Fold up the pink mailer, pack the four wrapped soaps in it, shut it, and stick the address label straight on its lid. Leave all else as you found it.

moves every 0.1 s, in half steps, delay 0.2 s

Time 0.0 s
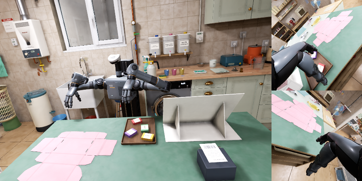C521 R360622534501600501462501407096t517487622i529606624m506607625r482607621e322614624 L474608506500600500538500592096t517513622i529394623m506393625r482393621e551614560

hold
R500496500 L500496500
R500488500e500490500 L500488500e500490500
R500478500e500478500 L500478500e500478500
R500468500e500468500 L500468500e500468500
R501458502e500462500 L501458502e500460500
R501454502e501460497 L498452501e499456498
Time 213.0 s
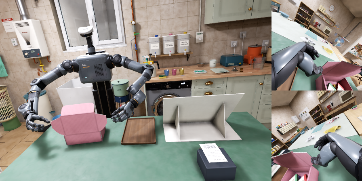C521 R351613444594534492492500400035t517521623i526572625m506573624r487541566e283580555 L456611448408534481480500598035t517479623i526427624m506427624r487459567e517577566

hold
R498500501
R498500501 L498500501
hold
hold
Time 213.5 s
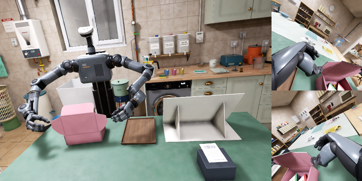C521 R351613444594534492492500400035t517521623i526572625m506573624r487541566e283580555 L456611448408534481480500598035t517479623i526427624m506427624r487459567e517576566

hold
R528500502500502500500t500502500i500498500m500499500 L479498498t500498500
R557500505500504500500t501507499i500496499m500497499r500500499 L461498496t501493500i500503500m500503500r500500498
R568500507500504500500t500503500i500497500m500496500r500500501 L452500494t500499500i500499500m500500501r500501500
R562500506498504501500t500504500i500498500m500498500r500499500 L452500494t500495500i500503500m500503500r500500499
R538500503t500499501r500500501 L452500494500498500500t499500500i500501500r500500501
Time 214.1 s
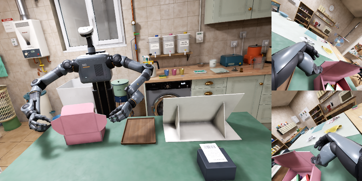C521 R358613444594534491490500401030t517525623i526570624m506571624r487541566e285582554 L451611448408534481480500598031t517476623i526428624m506429624r487459566e516574563

R513500501500500500500 L456500496t500497500
Rt500507498i500496499m500496499r500500499 L474500498t501491498i500505499m500505498r500500498
Rt500502500i500498500m500498500r500499500 L490498500t500499500i500501500m500501500r500500501
Rt500504499m500499500r500500499 Lt500503501r500500501
Rt500507499i500497500m500498500r500500498 Lt499504501i500500501m500500501
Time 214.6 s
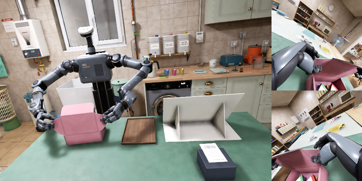C521 R365613445593534489489500401027t517526624i525568624m506569624r487540567e286583553 L441611446408534480479500598025t517472623i526430624m506431624r487460566e515566556

Rt500501500i500498500m500497500r500501500 Lt500500501i500500501m500500501
Rt500503500i500498500m500498500 Lt501492498i500504499m500503499r500500498
Rt500497501r500500502 Lt500498500i500502500m500501500r500500499
Rt500500501i500499500r500500501 Lt500499500i500504500m500502500r500501500
Rt501506498i500496499m500497499r500500498 Lt499500500i500501500m500500501r500500501
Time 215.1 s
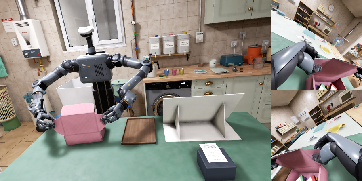C521 R365613445593534489489500401017t517531623i525565624m506565624r487541566e286583553 L441611446408534480479500598023t517472624i525432625m506433624r487460567e515565556

Rt500501500i500498500m500497500r500499500 Lt500493498i500504499m500503499r500500499
Rt500505499i500498500m500498500r500500499 Lt500499500i500501500m500501500r500499500
Rt499497501i500500501m500500501r500500501 Lt501495499i500504500m500503499r500500499
Rt500501500i500499500m500499500 Lt500505502i500499501m500500501r500500501
Rt501506499i500496499m500496499r500500498 Lt500501501i500501500m500502500
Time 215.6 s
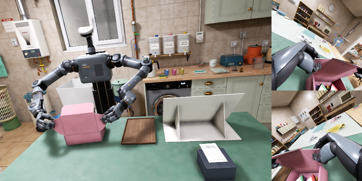C521 R365613445593534489489500401012t517534623i525562625m506563624r487540566e286583553 L441611446408534480479500598013t517466622i525437624m506436624r487460566e515565556

Rt500500501i500498500m500497500r500500501 Lt500501500i500501500m500501500
Rt500502500i500497500m500499500r500499500 Lt500492498i500505499m500504499r500500499
Rt499497501i500500501m500500501r500500502 Lt499500500i500501500m500501500r500500501
Rt500502500i500499500 Lt500500501i500502500m500502500
Rt500507498i500497499m500496499r500501498 Lt500502500i500499500m500499500r500500501
Rt500501500i500498500m500497500r500501500 Lt501494498i500504499m500503499r500500498
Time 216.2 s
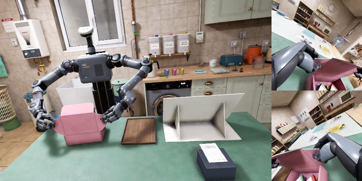C521 R365613445593534489489500401008t517535623i525559625m506561624r487540566e286583553 L441611446408534480479500598010t517465623i525440624m506438624r487460566e515565556

Rt500504499i500497499m500498499r500500499 Lt500499500i500501500m500500501r500500499
Rt501508497i500495498m500496498r500500498 Lt500493498i500503499m500503499r500500498
Rt502514495i499492497m500494497r500500497 Lt501489497i500505498m500505498r500500497
Rr500500497 Lt500502501i500500501m500502500r500500501
Rr500500497 Lt500504501i500498501m500499501
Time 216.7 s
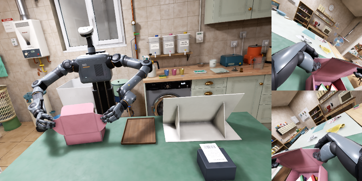C521 R365613445593534489489500401000t517540622i524556624m506557623r487541565e286583553 L441611446408534480479500598004t517462622i524442624m506440624r487460565e515565556

Ri499493498m500494498r500500497 Lt500498500i500501500m500501500r500500501
Lt501487496i499507498m500506498r500500497
Rt502512495i499492497r500500497 Lt502485495i499508497m500508497r500500497
Rt502513495m500494497 Lr500500497
Lt502488495i499507497m500507497r500500497
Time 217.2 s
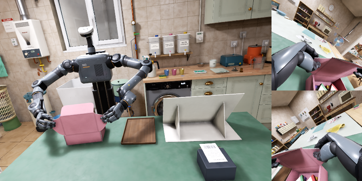C521 R365613445593534489489500401000t517541622i524555624m506556623r487541560e286583553 L441611446408534480479500598000t517459622i524444624m506443624r487460564e515565556

Rr500501498
Lr500500497
Lr500500497
Rr500501499
hold
Lr500499498
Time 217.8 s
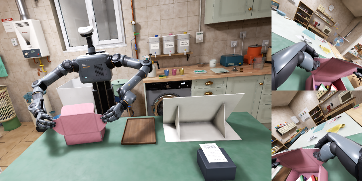C521 R365613445593534489489500401000t517541622i524555624m506556623r487542557e286583553 L441611446408534480479500598000t517459622i524445623m506443623r487460559e515565556

hold
hold
R501498502 L501500502r500498499
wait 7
R502498506500508500500 L499500506493492507500
R500498510500516500500 L500502510485484513500e504514512
R502500513500520500500 L497500514482482513500e504526519
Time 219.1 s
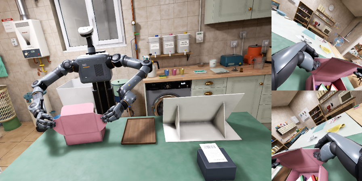C521 R365613445593534487486500401000t517541622i524555624m506556623r486543556e285583554 L441611447408532477476501597000t517459622i524445623m506443623r486457556e515565556

R504500512500522500500 L497500514483482514500e500528514
R504498509500522500500 L497498509488478511500e500502500
R505500507500524500500 L495498506495474506500
R505498507499526498500 L493498505499474503500
R505500507499526498500 L493498507501474502500
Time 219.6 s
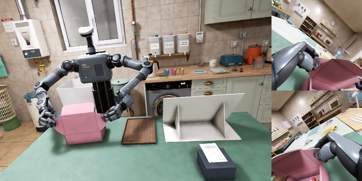C521 R366613447588535469467500406000t517541622i524555624m506557624r486543556e285589560 L441611449412520456457510590000t517458621i524444624m506444623r486457556e516567558

R506498508500526500500e525544522 L493496507499474503500
R507498507500528500500e533552523 L492496506499474503500
R511500512500530500500 L487496509501472504500
R515500519500532500500 L481496515499468506500
R518498522499534498500 L478494518498466504500
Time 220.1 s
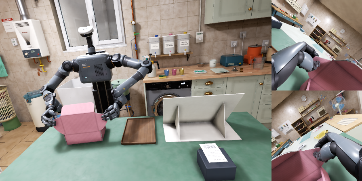C521 R366612448579535449446500416000t516541622i524555624m506558624r486543556e290599565 L440611450424519437438509578000t517458621i524444624m506443624r486457556e515566555

R523498523499534498500t503511496m500491496 L475494520499468506500t502490497i499509497m500508497
R534498525499532498500 L463494521499470506500
R545498527499526498500e558538499 L453496520501474504500
R545500523500516500500e546524493 L453496516504482502500
R539500514500508500500i499490496m500495498e535516491 L458496510509492499500
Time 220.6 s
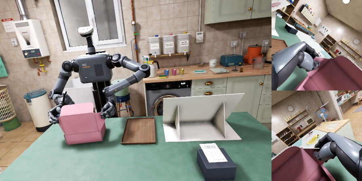C521 R371612454558534426421500438000t517541622i524556624m506555623r486543556e306614570 L434611455448517416416506554000t517458622i524443624m506444623r486457556e508575549

R538500510500504500500e530512491 L459496504511496498500t502487495m500505498
R541504513499502498500e527510493 L459496507512498499500e478530493
R533514526 L465506519512502499500e488548518
R522526536 L475520534512506499500e497548531
R517536542t500514494i499486496 L478528539513508498500t502488495i499512496m500511495e502544535
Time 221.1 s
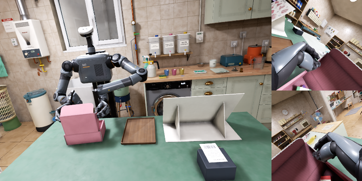C521 R376613456551534421416500445003t519540623i525561625m506559624r486543556e312617569 L428612457456525414411503546004t517460623i525440625m506440625r486457556e503579546

R516542540504492499500 L477534538516508499500e498548540
R514548534514492500500 L479540534521508502500e487580570
R510556532524492500500 L482546530525508505500e463618608
R505558525530492501500 L487546524528508505500e423640638
R500552514530492501500 L497542514527506503500e384630646
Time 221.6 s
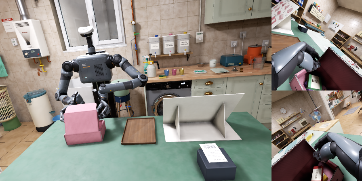C521 R377623468552540424417503445004t517541622i525563626m506559624r486543556e311618578 L426622468456540420412496547006t517461623i525437626m506441625r486457556e500602565

R501536504520492501500 L503528505516504501500i499516495m500508497e412576597
R502520499510494500500 L503514498506504501500e466524538
hold
R509510496
Rt504515495
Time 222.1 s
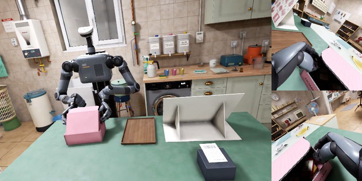C521 R376629470553549431418510444003t517539622i525561626m506557624r486543556e310618579 L427628471454550426413489547004t516462622i525440625m506443624r486457556e483619586

hold
Rt504514495i499487496m500495498
Rt503512496i499489496m500497499
R505506497t502509497i499491497m500498499
R505504497t501504499i500496499m500499500
Rt499500500i500501500m500501500
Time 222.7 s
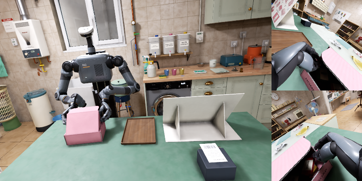C521 R376629470553550431418510444004t517538623i525561626m506557624r486543556e310618579 L427628471454550426413489547004t517461622i525440625m506443624r486457556e483619586

R505502497t500499500
Rt500499500i500501500m500502500 Lt504486495i499514495m500506497
Rt500498500i500502500m500503500
Rt500498500i500502500
Ri500502500
hold
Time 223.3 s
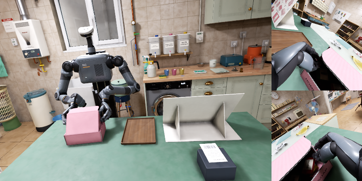C521 R377629470554550432418511443009t517536623i525563626m506559624r486543556e310618578 L427628471454550426413489547003t518461622i525440625m506443624r486457556e483619586

hold
R500500500
R497500517t500497500i500502499m500503500r500499504
R495498538t500498500i500500498m500502500r500499505
R482490544t500494501i500502498m500505501r500499505
R468480542t500496500i500499498m500502500r500499505e467484537
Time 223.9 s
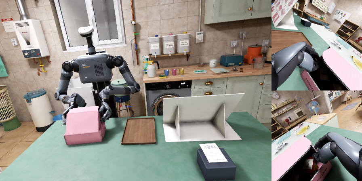C521 R377629472554550433419511443014t517534623i525567626m506561624r487542557e309618579 L427628471454550426413489547003t518461622i525440625m506443624r486457556e484619586

R454474529t500493501i500503499m500506501r500499505e457476532 Lt501487496
R444472517t500497500i500500501m500502500r500499504e456472528
R449478504503496498500t500493500i500504501m500506500e459470521
R461486493505492497500t500498500i500500501m500502500r500500501e462470509
R473494482507488495500t500493500i500505500m500507500r500500501e465470495
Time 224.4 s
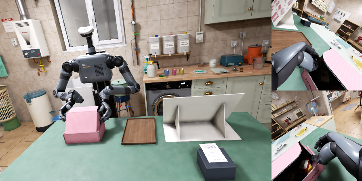C521 R367624481554550432419511443025t517527624i526569624m506567625r487540565e300613589 L427628471453550427413489548002t518460622i525442625m506443624r486457556e484619586

R480502475510484493500t500499500i500501500m500501500
R484506470512482492500t500494500i501506500m500506500
R484506470512482492500t500499500i500501500m500501500
R485506471510484493500t500494500i501506500m500506500
R485508471511484495500t500499500i500501500m500501500
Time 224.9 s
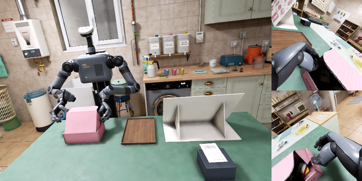C521 R360623476566551445429521433037t517521624i526574625m506573624r487540567e289603587 L427628471453550427413489548001t518460623i524442625m506443624r486457556e484619586

R484506470513482494500t500494500i501506500m500506500
R484506470512482492500t500499500i500501500m500501500
R485506471510482493500t500493500i501505500m500506500
R485506471510482493500t500499500i500501500m500501500
R485506471512482492500t500494500i501506500m500506500
